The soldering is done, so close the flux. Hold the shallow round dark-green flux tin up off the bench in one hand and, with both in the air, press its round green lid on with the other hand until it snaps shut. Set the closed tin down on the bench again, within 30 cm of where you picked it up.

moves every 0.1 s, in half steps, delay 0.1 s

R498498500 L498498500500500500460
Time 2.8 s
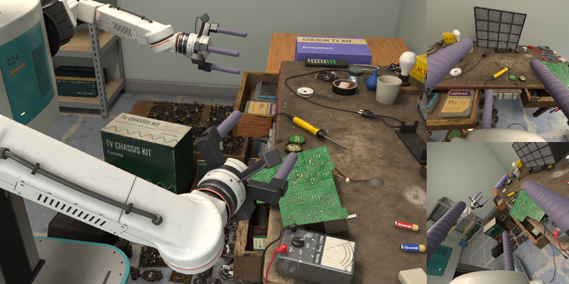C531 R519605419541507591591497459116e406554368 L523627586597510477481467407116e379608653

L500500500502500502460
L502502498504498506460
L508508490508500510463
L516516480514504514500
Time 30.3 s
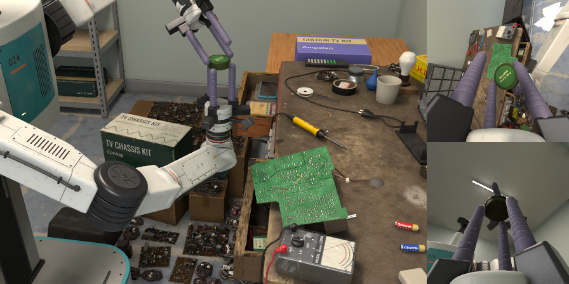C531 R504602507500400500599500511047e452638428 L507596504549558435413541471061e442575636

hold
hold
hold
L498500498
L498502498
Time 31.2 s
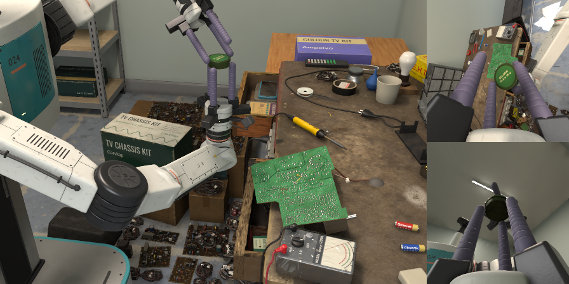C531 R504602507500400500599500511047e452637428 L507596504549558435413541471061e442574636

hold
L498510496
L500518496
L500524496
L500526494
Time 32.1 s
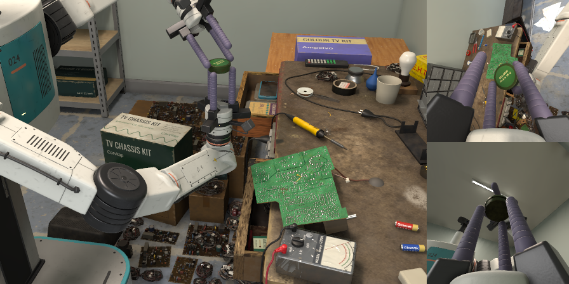C531 R504605507500400500599500511047e451639429 L507598503549557434414541471061e442576636

hold
hold
hold
L498512496e510508496
L498500498
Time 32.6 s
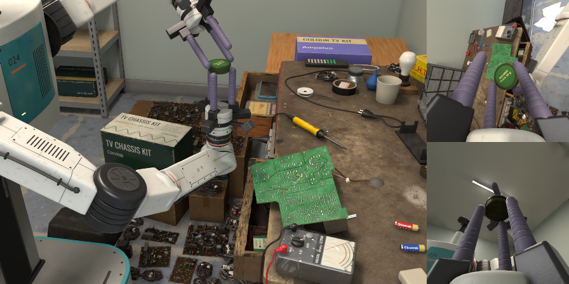C531 R504605507500400500599500511047e451639429 L507599503549557434414541471061e442576636

L498492498
L496486498
L496488498
L498490498
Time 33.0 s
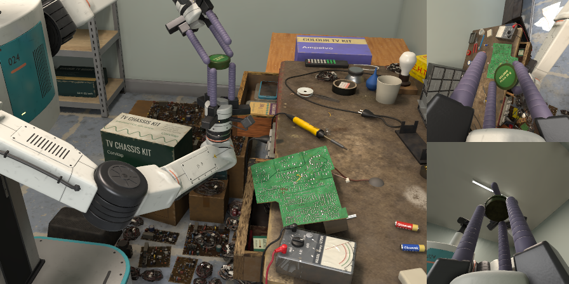C531 R504602507500400500599500511047e452638428 L507596504549558435413541471061e443575636

hold
hold
hold
L498494498
hold
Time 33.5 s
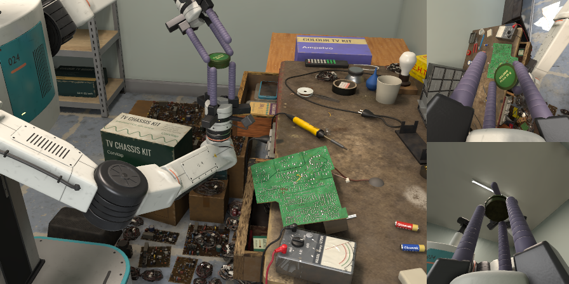C531 R504602507500400500599500511047e452637428 L507595504549558435413541471061e443575636

hold
L496496498
hold
hold
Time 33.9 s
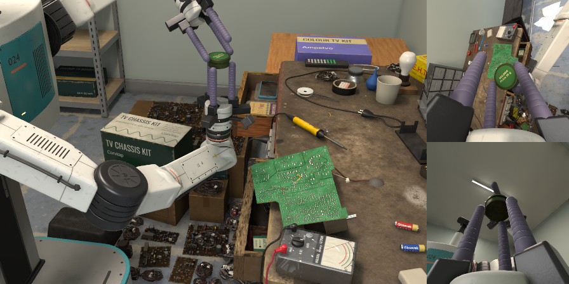C531 R504602507500400500599500511047e452637428 L507595504549558435413541471061e443575636

hold
L500496498502502502500
L500492496506502504500
L500490494510500508500
L500490492512500510500
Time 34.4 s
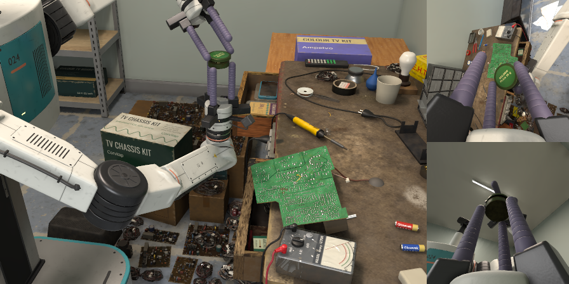C531 R504602507500400500599500511047e452637428 L507594504548560436413540473061e444574635

L500494492510500506500
L500498496506500502500
L498504498
L496508498
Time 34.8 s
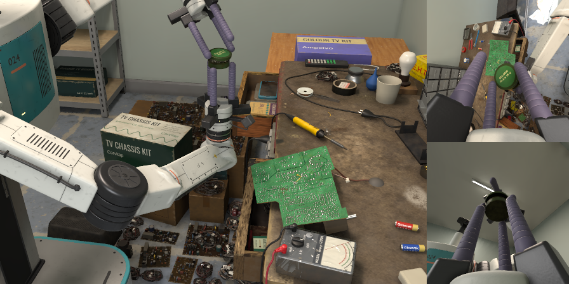C531 R504602507500400500599500511047e452637428 L507593502545566440411538475061e447569631

L496510498
L496506500
L496502502
L494500502
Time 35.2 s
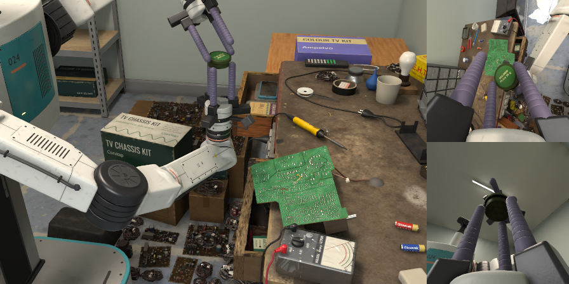C531 R504602507500400500599500511047e452637428 L507595503544567440411538475061e447570632

L494500502
L494500504
L496500504496500498500
L496500502492500494500
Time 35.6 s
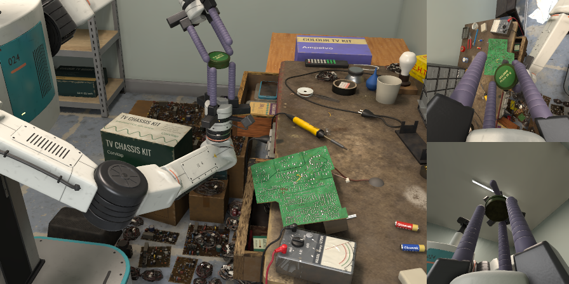C531 R504602507500400500599500511047e452637428 L507595504545566440411538475061e446571633

L496500502492500494500
L496500500492500494500
L496500498494500494500
L498500498496500496500
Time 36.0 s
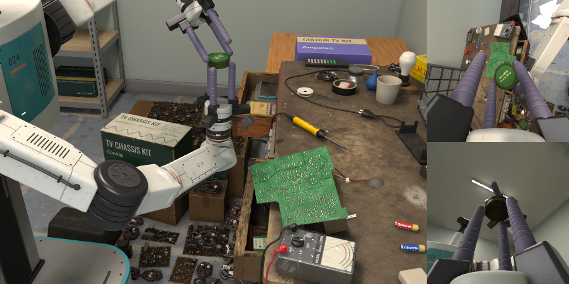C531 R504602507500400501599500511047e452637428 L506596504547560436412540473061e443574636

hold
L498498498
hold
hold
L498508496
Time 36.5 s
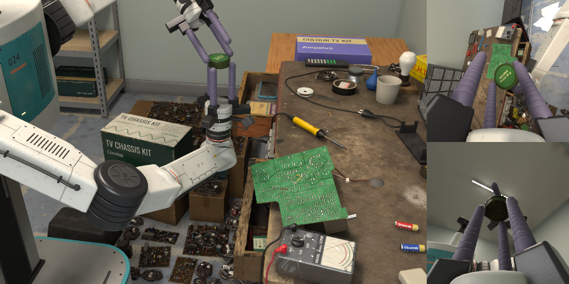C531 R504602507500400500599500511047e452637428 L507596504548558434413541472061e443575636

L500518496
L500526496
L500530496
L498530496
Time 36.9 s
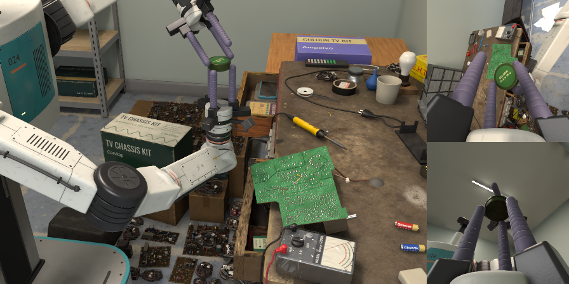C531 R504604507500400500599500511047e452638428 L507597504549557434413541472061e442576636

L500530496
L500528494
hold
L500526496
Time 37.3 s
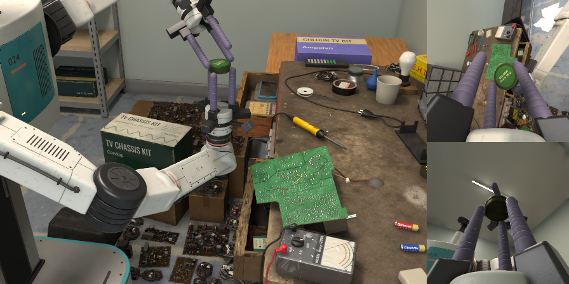C531 R504605507501400500599501511047e451639429 L507599503548557434413541472061e442577637

hold
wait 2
L500530494
L500534494
L500536494
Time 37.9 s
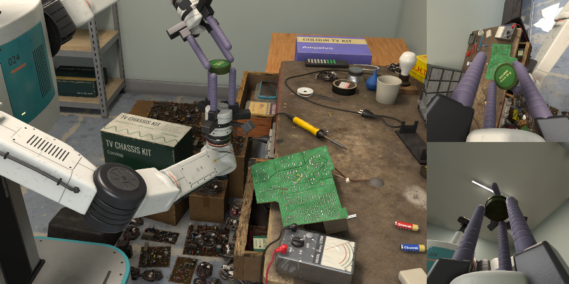C531 R504606507501400500599501511047e451639429 L507599503548557433413541472061e442577637

L502536494
hold
L500534494
L500534494
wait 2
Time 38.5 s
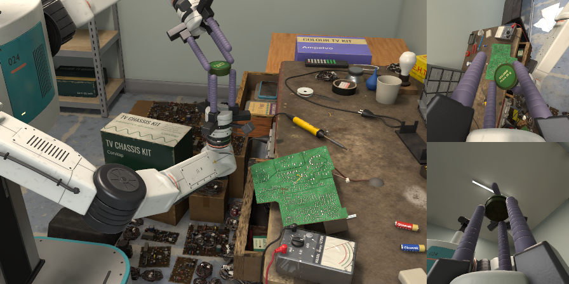C531 R504606507501400500599501511047e451640429 L507600503549557433413541472061e442577637

L500522496
L498508498
L498498498
L498492498
L498492498
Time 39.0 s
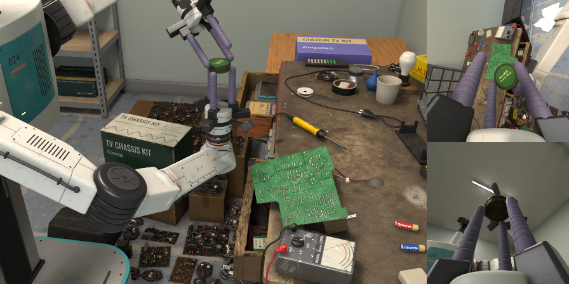C531 R504605507501400500599501511047e451639429 L507598504549557434413541472061e442576637

L496490500
L496492500
L498494500
L498494498
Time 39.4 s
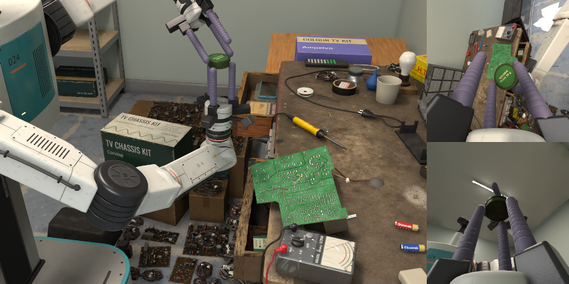C531 R504602507500400500599500511047e452637428 L507596504548558434413541472061e442575636

hold
hold
hold
hold
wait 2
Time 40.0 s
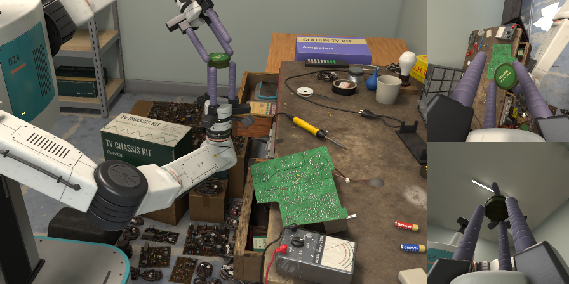C531 R504602507500400500599500511047e452637428 L507595504548558434413541472061e442575636

L498494498498500498500
L498492498
L500490496504498502500
L500488492510498508500
L502492490514500510500
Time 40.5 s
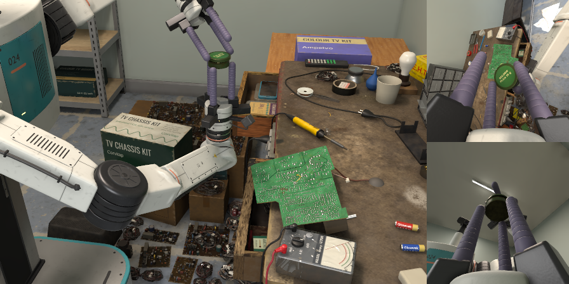C531 R504602507500400500599500511047e452637428 L507594504549557434413541471061e443574636

L502494492514500508500
L498502496508500506500
L496508498
L496508500
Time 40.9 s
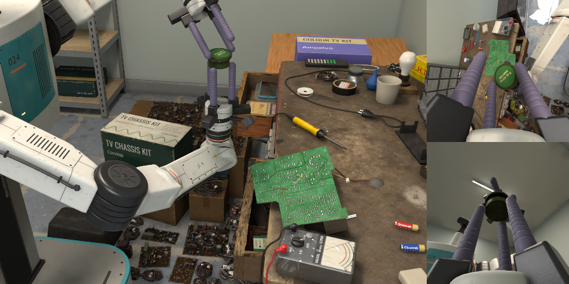C531 R504602507500400500599500511047e452637428 L508593502545566440411538475061e447569631

L496506500
L496504500
L494500502
L494500504
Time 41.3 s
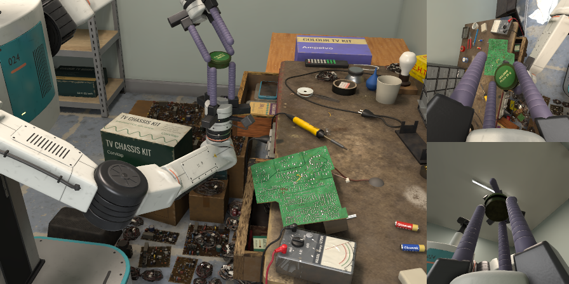C531 R504602507500400500599500511047e452637428 L507595503544567440411537475061e446570632

L494498504
L496498502496500496500
L496500502492500492500
L494500502490500492500
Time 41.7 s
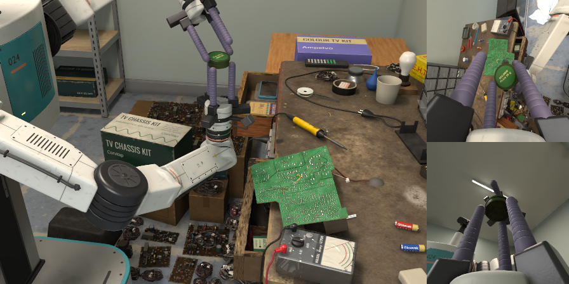C531 R504602507500400500599500511047e452637428 L507595504545565439411538474061e445571633

L494500502490500492500
L496498498492500494500
L498498498494500496500
L500498496
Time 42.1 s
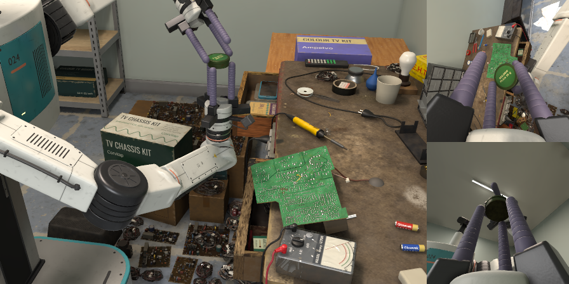C531 R504602507500400500599500511047e452637428 L506596504549558434413541471061e442575636

hold
hold
hold
L498510498
L498522496502500502500
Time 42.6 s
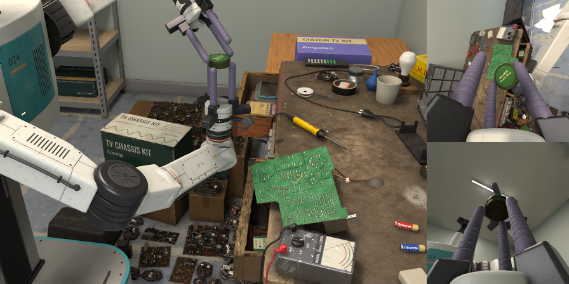C531 R504602507500400500599500511047e452637428 L507596504549556434414541471061e442575637

L496532496502500504500
L496538496502500504500
L496544496502500506500
L496548496
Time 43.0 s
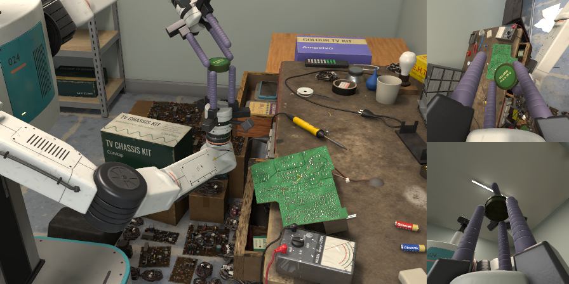C531 R504605507500400501599500511047e451639429 L507598504549556434413541471061e442576637

L496548494504500506500
L498548494504500508500
L498546494
L496546494
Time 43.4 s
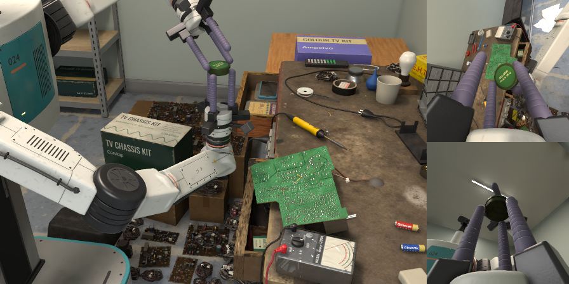C531 R504606507501400501599501511047e451640429 L507600504549556433413540471061e442577637

hold
hold
hold
L498530496504500506500
L498518496504500504500e510506496
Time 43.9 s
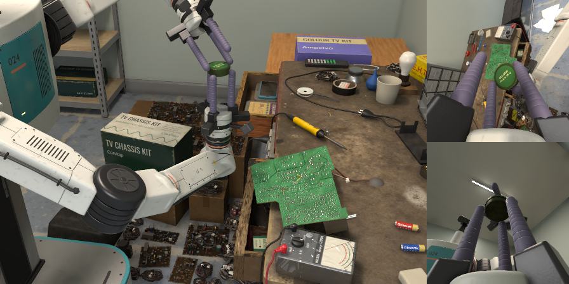C531 R504607507501400501599501511047e451640429 L507600504549556433413540471061e442577637

L496508496e510502494
L498504496502500502500e508502494
L498500496
L498500496502500502500
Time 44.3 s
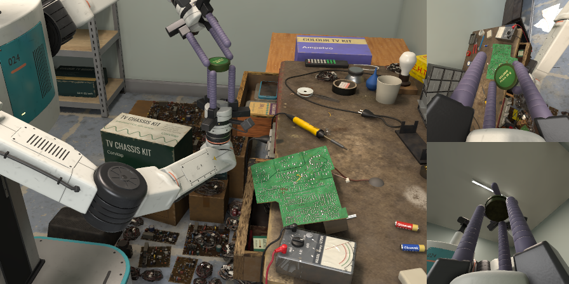C531 R504604507500400500599500511047e452638429 L507597504549556433413541471061e442577637

L498498498502500500500
L498496498
L498496498500500500500
L498496498
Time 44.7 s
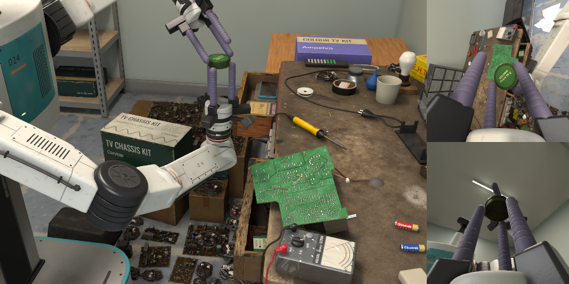C531 R504602507500400500599500511047e452637428 L507596504549557434414541471061e442576637

L498496498
L498494498
hold
hold
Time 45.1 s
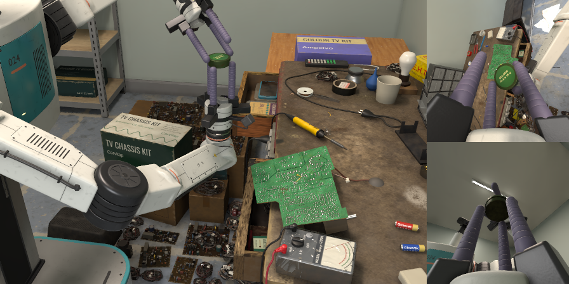C531 R504601507500400500599500511047e452637428 L507595504549557434413541471061e442576637

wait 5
R498502498500500500521
hold
hold
hold
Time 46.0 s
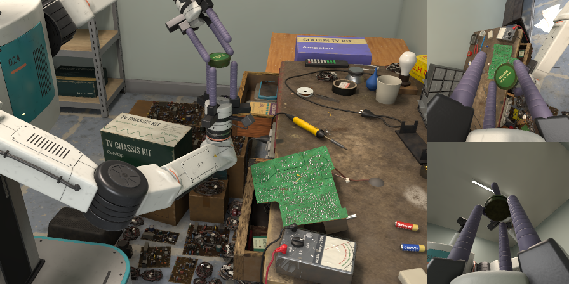C531 R504602507500400500599500511066e452637428 L507595504549556434414541471061e442576637

R496498498
L496498498
hold
hold
L498486498
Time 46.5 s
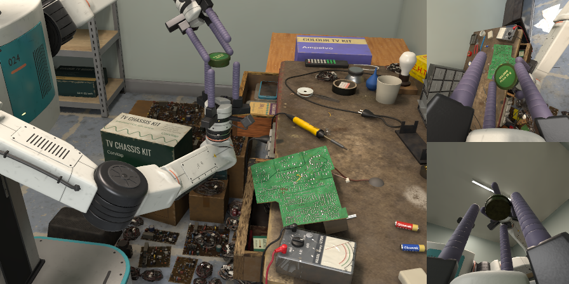C531 R504602507500400500599500511068e452637428 L507595504549557434414541471061e442576637

L502474500500498498500
L524470512500492500500
L550474526500486500500
L572488535500480500500
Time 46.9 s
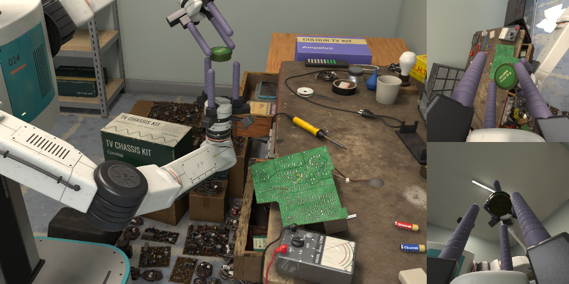C531 R504602507500400500599500511068e452637428 L509591505551556435414541469061e442574636

L584506543500476500500
L580530541500476500500
L570554537500478498500
L556574530500482498500
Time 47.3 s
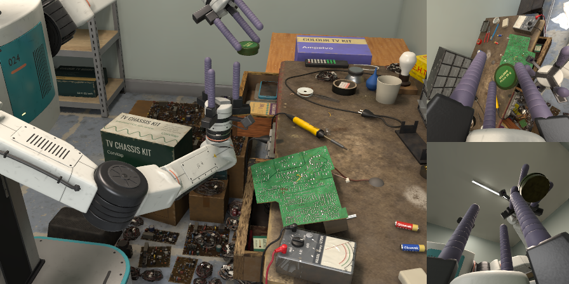C531 R504602507500400500599500511068e452637428 L527592514560557444420540455061e444574635

L544584524500486498500
L538588522502486500500
L536590520502488500500e516534496
L536590518500490500500
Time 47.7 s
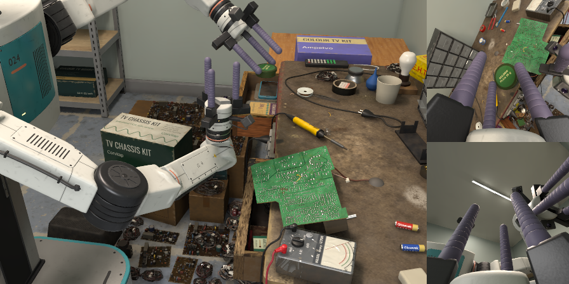C531 R504602507500400500599500511068e452637428 L537608519566556450426541447061e445579635

L534592518500490500500
L534590520500490498500
L536588520500490498500
L536588520500490500500
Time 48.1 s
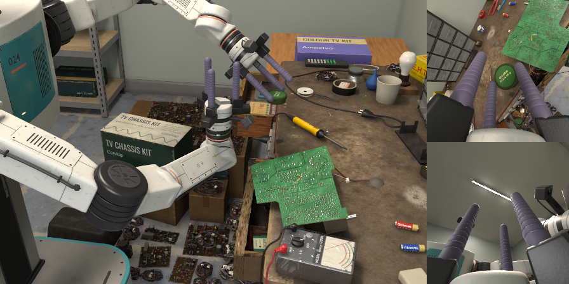C531 R504602507500400500599500511068e452637428 L547631524570557457431541441061e449586634

L538586520500490500500
L540586522500490500500
L540586520500492500500
L532582518500494498500e518544482
